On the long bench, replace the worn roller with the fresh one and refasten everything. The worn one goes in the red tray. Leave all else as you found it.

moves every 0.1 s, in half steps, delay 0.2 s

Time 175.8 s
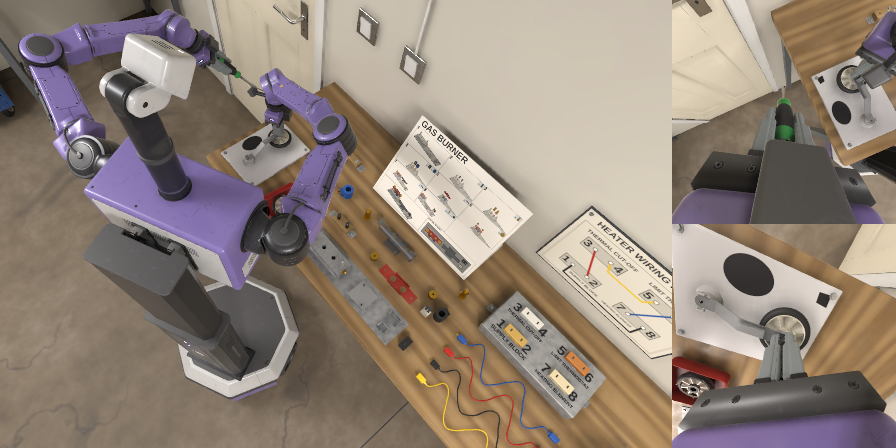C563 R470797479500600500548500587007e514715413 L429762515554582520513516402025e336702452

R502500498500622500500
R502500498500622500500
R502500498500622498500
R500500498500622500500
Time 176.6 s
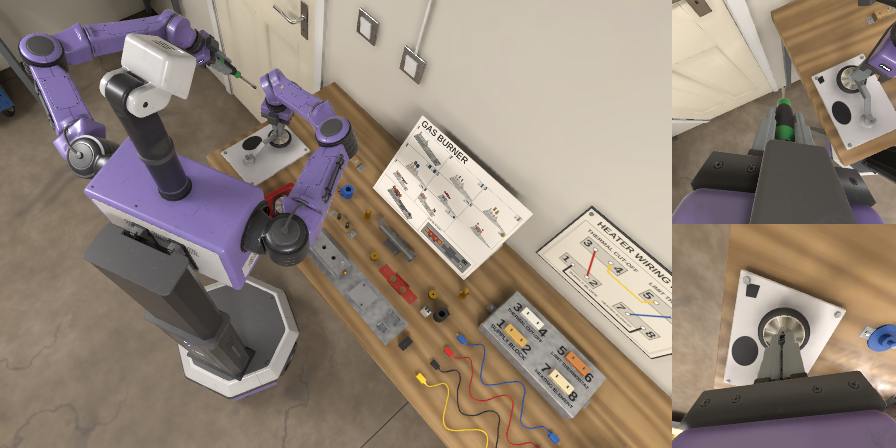C563 R471797480500600501586500449007e515717412 L430762515554582520513516402025e336702452

R500500498500622500500
R500500498500622500500e500504500
R500500498500622500500
R498500498500620500500
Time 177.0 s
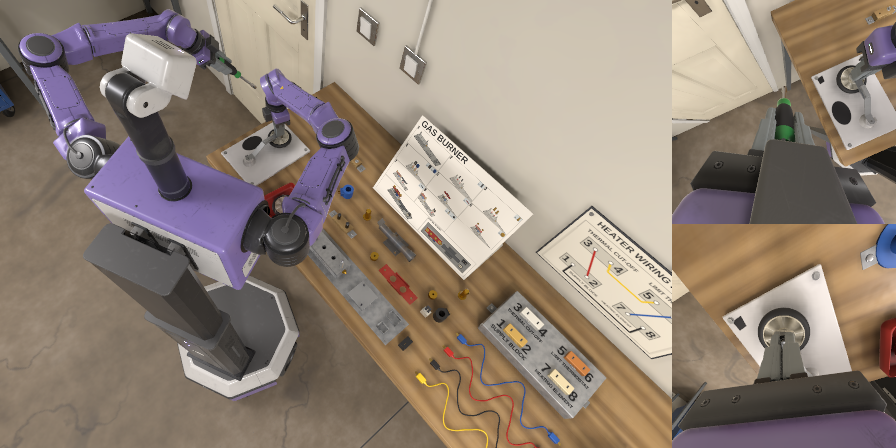C563 R471797479500600501523500403007e515718412 L430762515554582520513516402025e336702452

R498500498500620502500
R498500500500622502500
R498500500500616500500
R500500500500578500500
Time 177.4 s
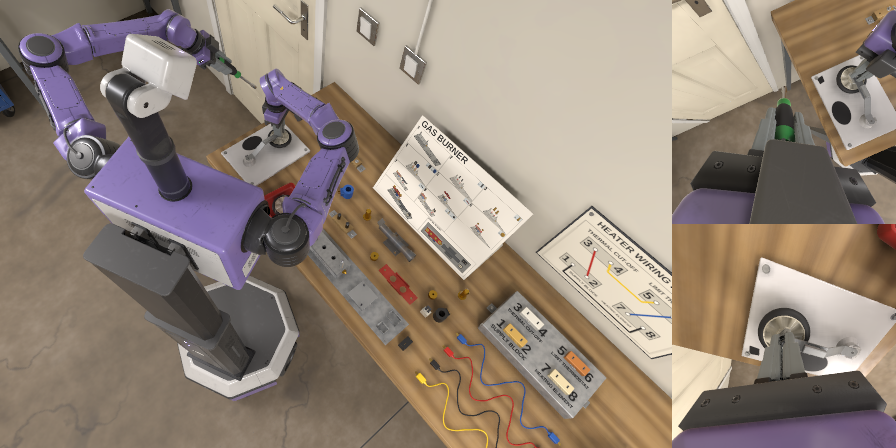C563 R471797479500600501447501415007e516720412 L430762515554582520513516402025e336702452

hold
R500500500500508502500
hold
hold
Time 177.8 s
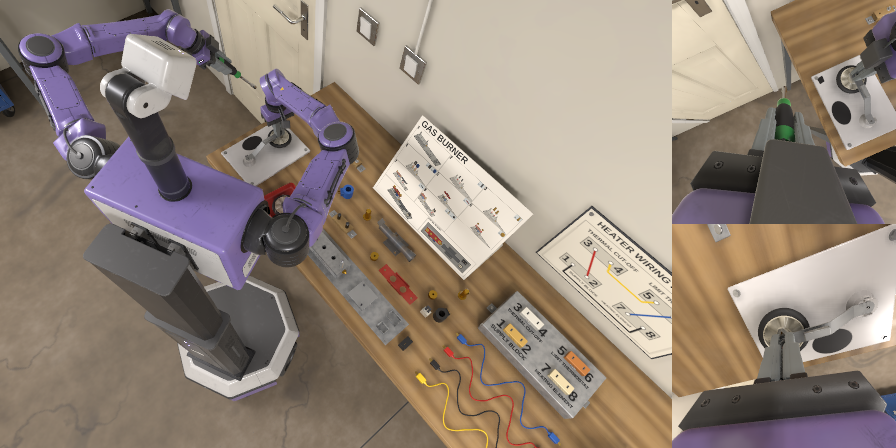C563 R471797479500600500415501447007e516720412 L429762515554582520513516402025e336702452

R500500500500500500508
hold
hold
hold
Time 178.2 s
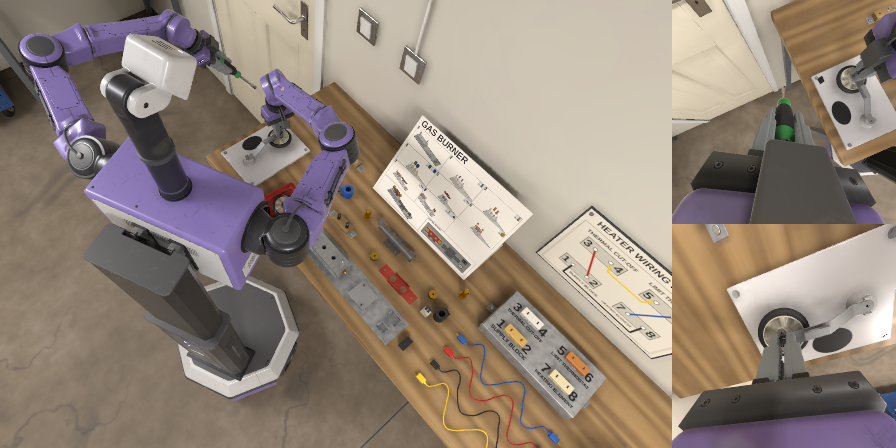C563 R471797479500600500415500447015e516720412 L429762515554582520513516402025e336702452

R500500500500474500500
R500500500500432500500
R500500500500396500500
R500498500500382500500
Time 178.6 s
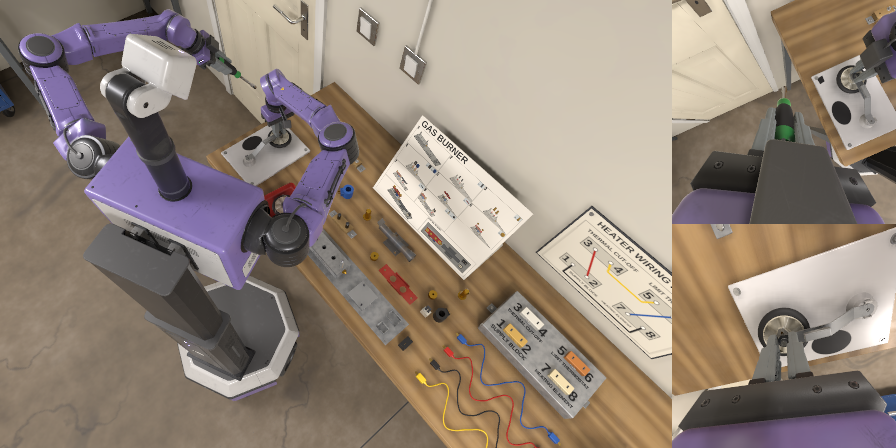C563 R471797479500600500432500426015e516720412 L430762515554582520513516402025e336702452

R500498498500378500500
R500500498500378500500
R500500498500378500500
R500500500500378500500
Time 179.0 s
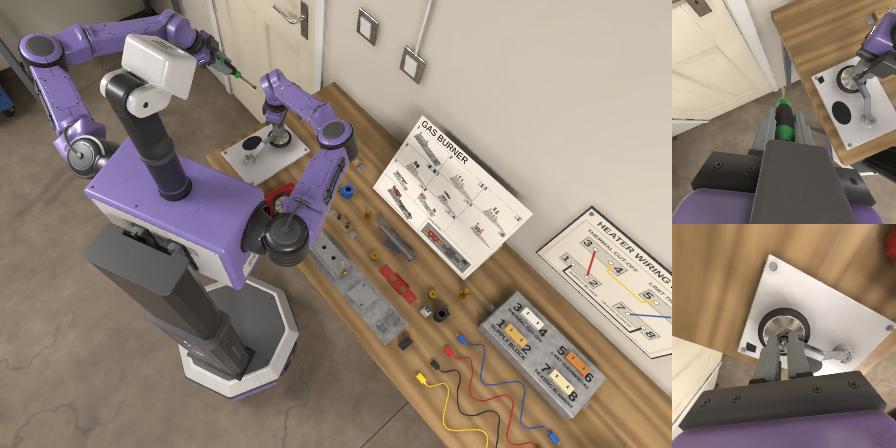C563 R471797479500600500495500400015e515718412 L430762515554582520513516402025e336702452

R500500500500376500500
R500500500500376500500
R500498500500378500500
R500498500500378500500
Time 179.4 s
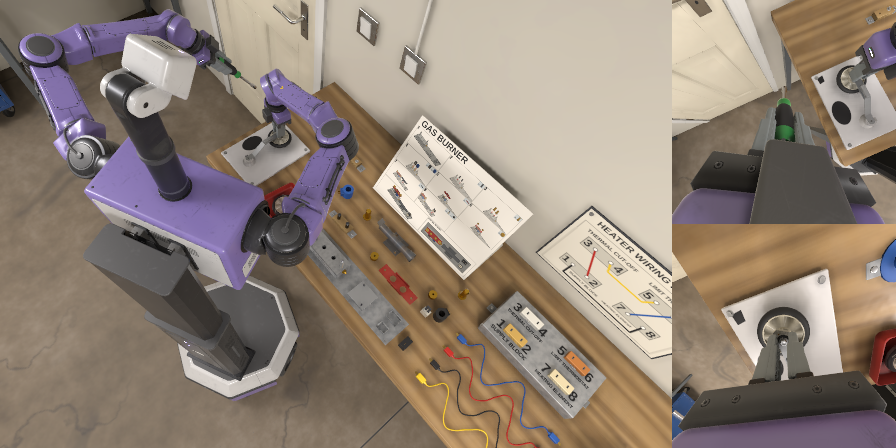C563 R471797479500600500576500435015e515717412 L430762515554582520513516402025e336702452

R500500500500378500500
R500500500500376500500
R500500500500378500500
R500498500500378500500
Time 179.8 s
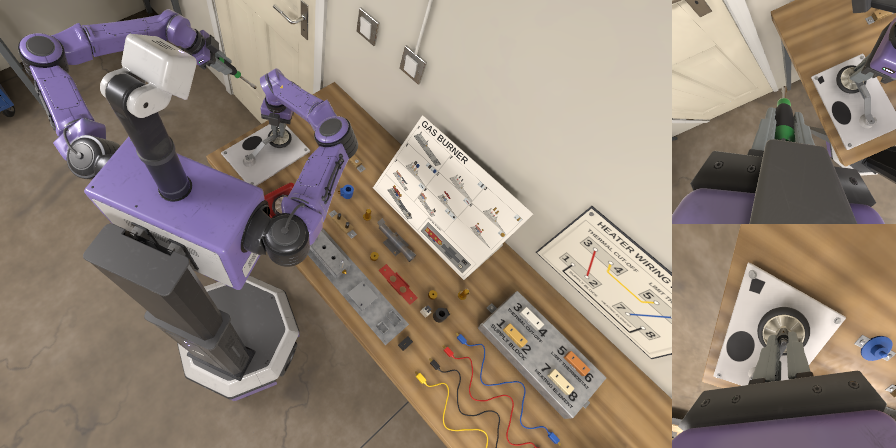C563 R471797479500600500600500510015e514716412 L430762515554582520513516402025e336702452

R500500498500378500500
R500500498500376500500
R500500498500376500500
R500498500500378500500
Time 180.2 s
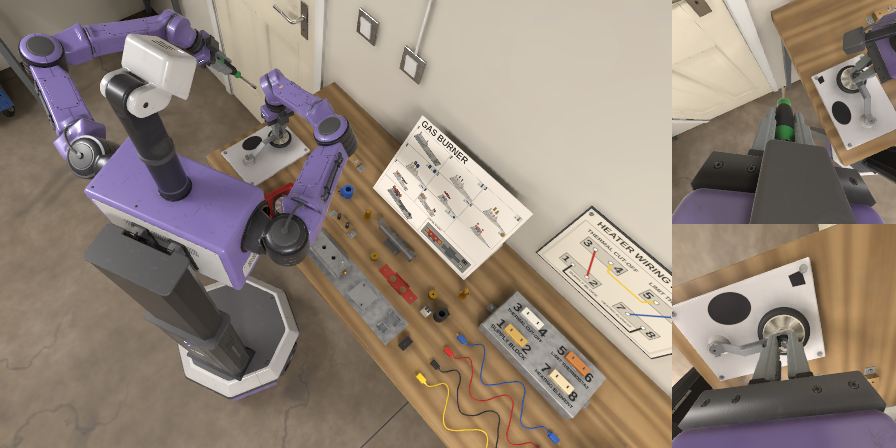C563 R471797479500600500562500578015e514715413 L430762515554582520513516402025e336702452

R500500500500378500500
R502500500498378500500
R502500500498376500500
R500498500500378500500
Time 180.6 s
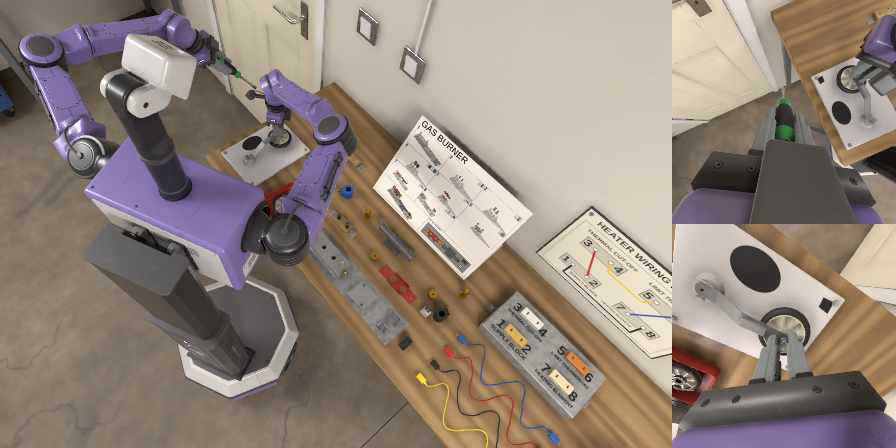C563 R471797479500600500487500599015e513714413 L430762515554582520513516402025e336702452

R500500500500378500500
R500500500500378500500
R500500500500400500500
R500500500500444500500
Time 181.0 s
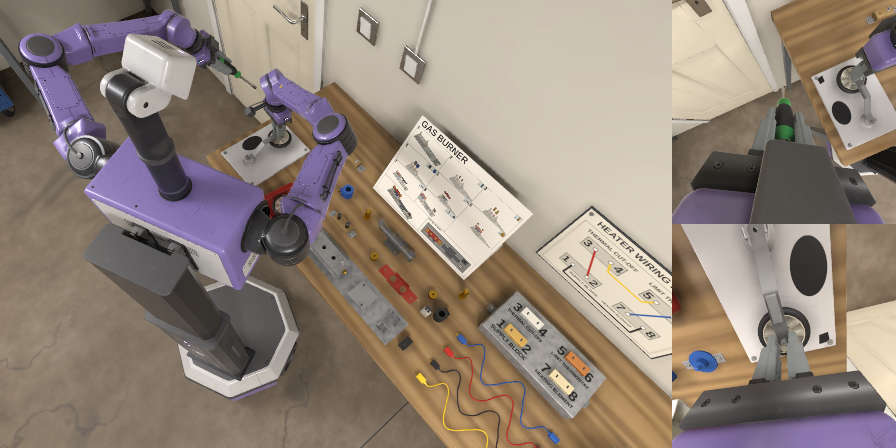C563 R471797479500600500420500560015e513714413 L430762515554582520513516402025e336702452

hold
hold
R500500498500500500500
R500498498500500500492
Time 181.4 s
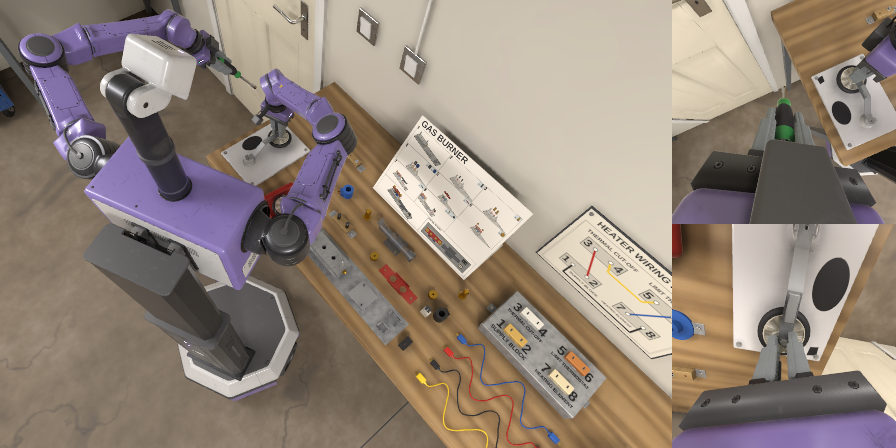C563 R471797479500600500412500547015e513713413 L430762515554582520513516402025e336702452

hold
hold
R500500500500500500497
R500500500500524500500
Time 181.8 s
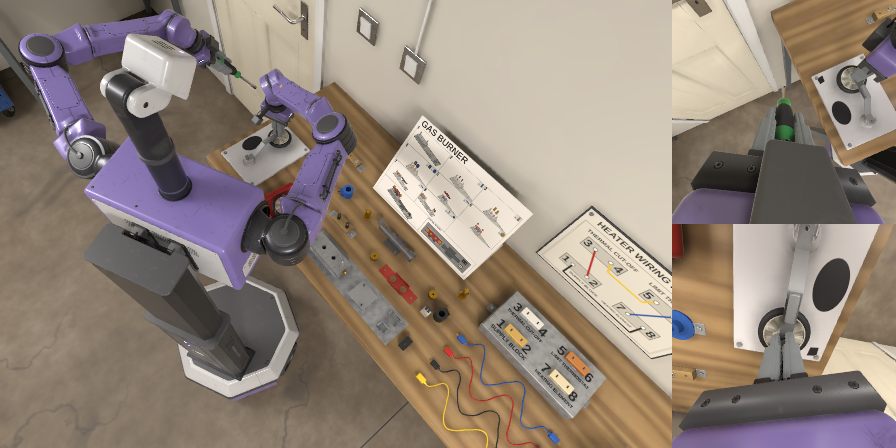C563 R471797479500600500411500546007e513713413 L430762515554582520513516402025e336702452

R500500500500566500500
R500500500500604500500
R500500500500620500500
R500500500500622500500
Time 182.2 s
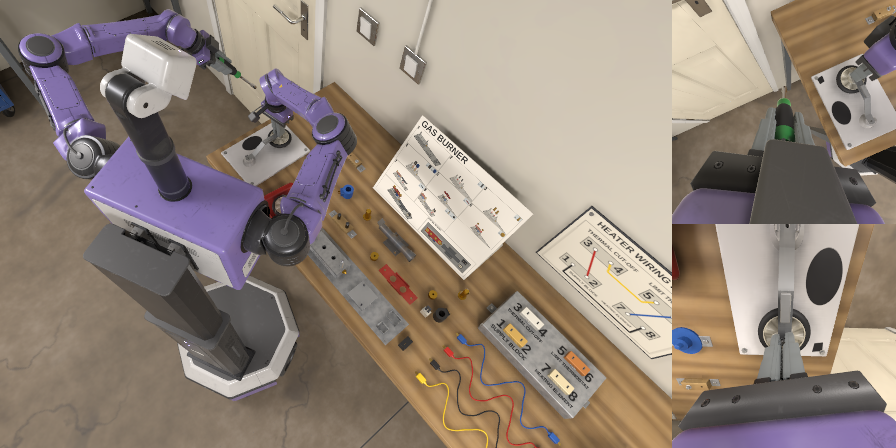C563 R471797479501600500441500581007e513714413 L430762515554582520513516402025e336702452

R500500500500622500500
R500500500502622500500e500496500
R500500500502624500500
R500500500500624500500
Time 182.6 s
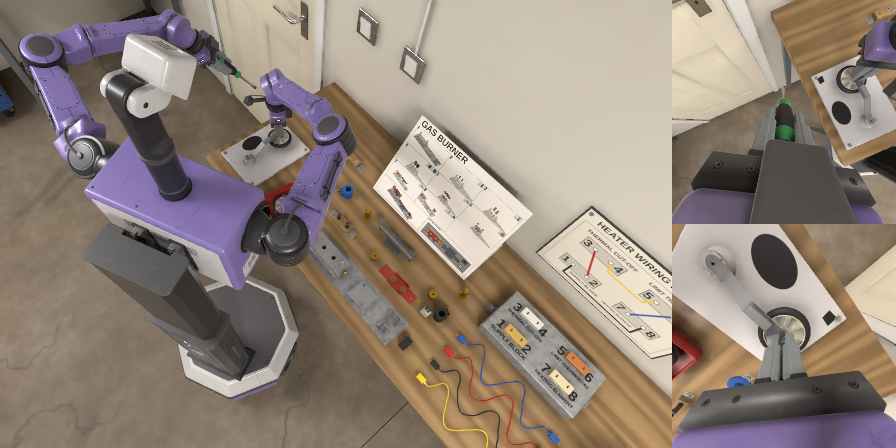C563 R471797479500600500517500599007e513714413 L430762515554582520513516402025e336702452

R500500500500624500500
R500500500500622500500
R500500500502622500500
R500500500500622500500
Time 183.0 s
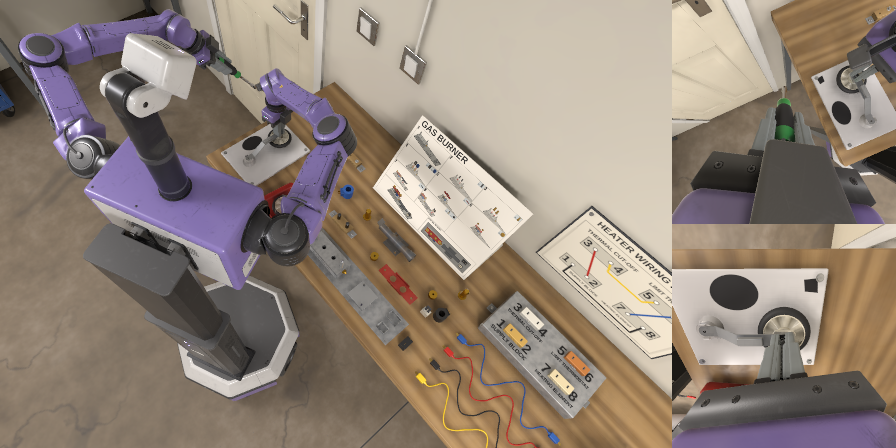C563 R471797479500600500577500563007e513715413 L430762515554582520513516402025e336702452

R500500500500622500500
R500500500500622500500
R500500500500624500500
R500500500500624500500
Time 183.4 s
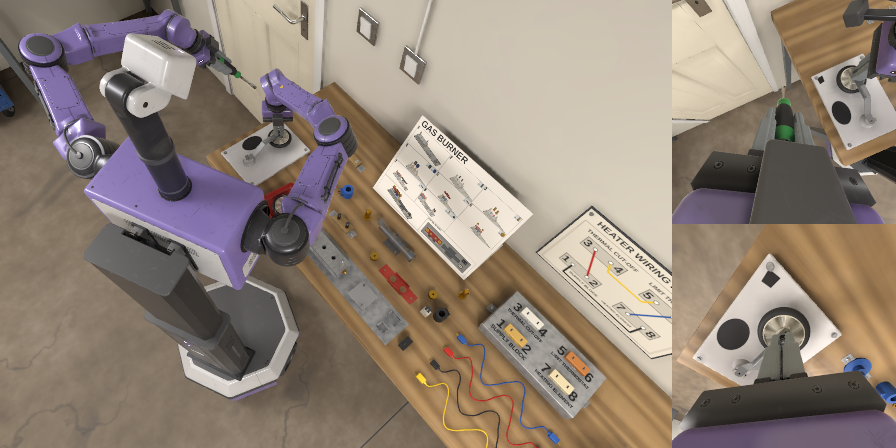C563 R471797479500600500598500479007e514716413 L430762515554582520513516402025e336702452

R500500500500622500500
R500500500500622498500
R500500500500622498500
R500500500500624500500
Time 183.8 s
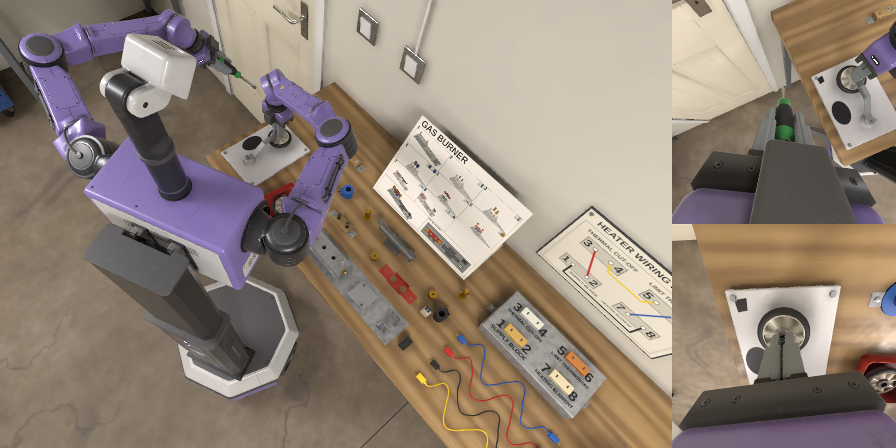C563 R471797479500600500552500415007e514717412 L430762515554582520513516402025e336702452

R500500500500624500500
R500500500500622500500
R500500500500622500500
R500500500500622500500
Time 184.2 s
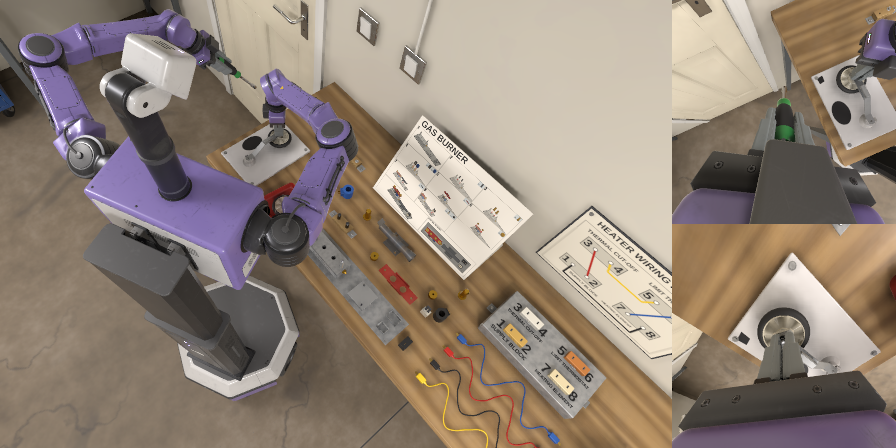C563 R471797479500600500484500401007e515719412 L430762515554582520513516402025e336702452

R500500500500624500500
R500500500500600500500
R500500500500556500500
hold
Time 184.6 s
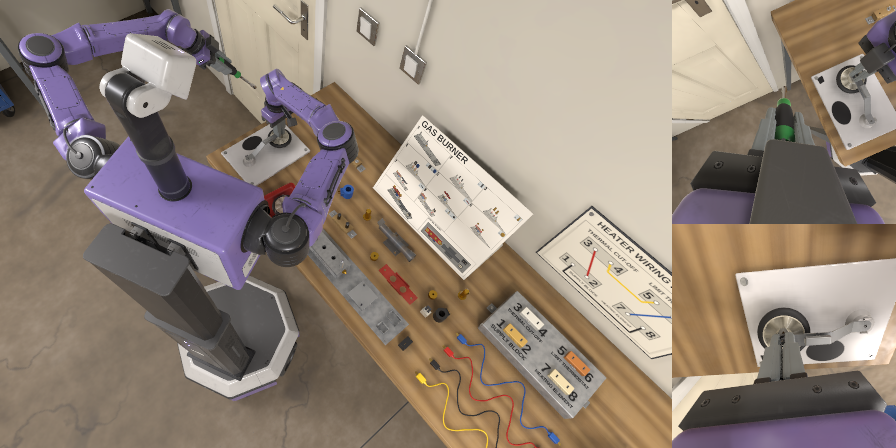C563 R471797479500600500420500440007e516720412 L430762515554582520513516402025e336702452

hold
hold
R500500500500500500508
hold
hold
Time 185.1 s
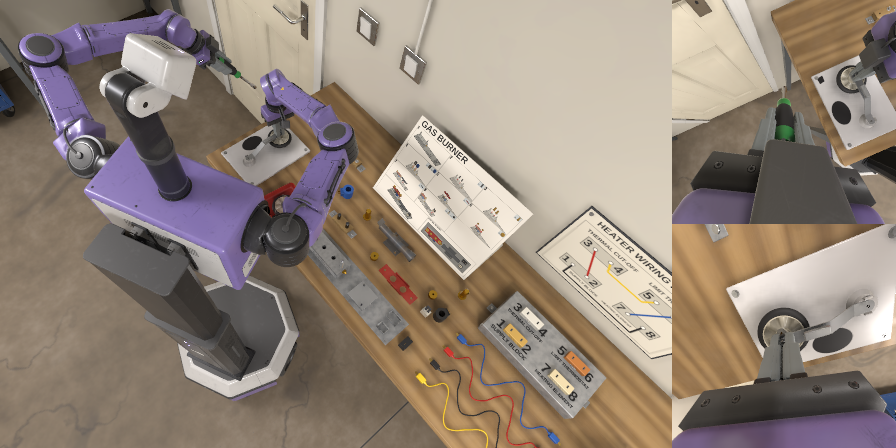C563 R471797479500600500415500447009e516720412 L430762515554582520513516402025e336702452

hold
R500500498500476500500
R500500498500432500500
R500498500500396500500
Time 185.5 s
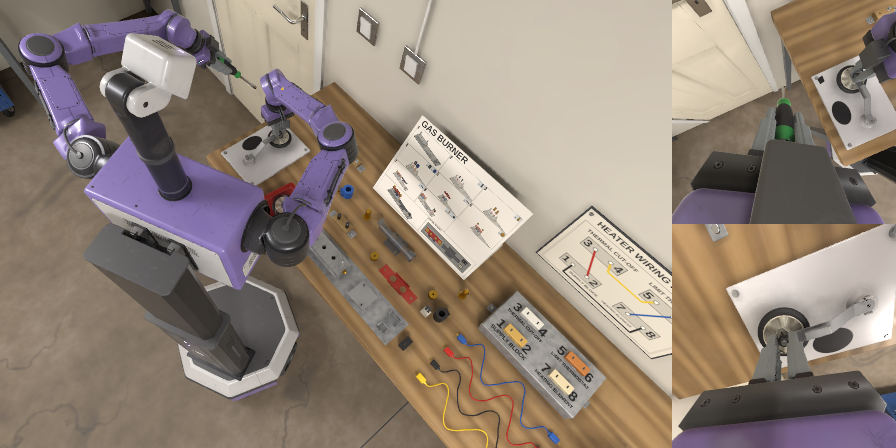C563 R471797479500600500418500443015e516720412 L430762515554582520513516402025e336702452

R500498500500380500500
R502500500500378500500
R500500498500378500500
R500500498500378500500
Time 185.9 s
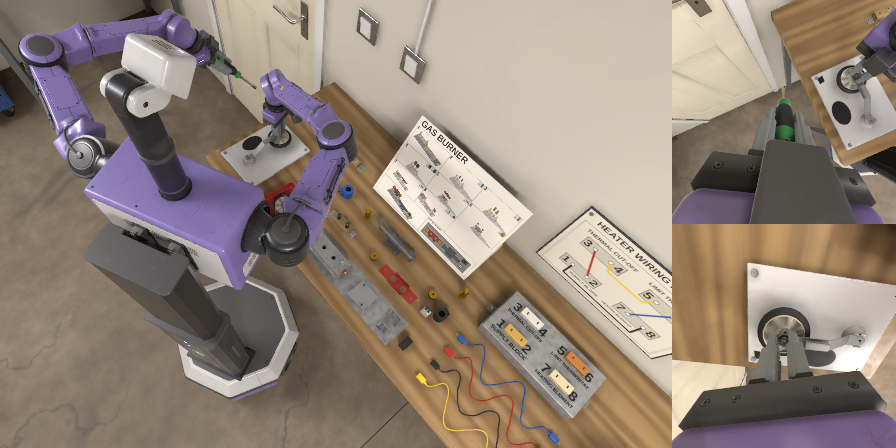C563 R471797479500600500466500406015e515719412 L430762515554582520513516402025e336702452

R500500500500378500500
R500500500500378500500
R500498500500378500500
R500500500500376500500
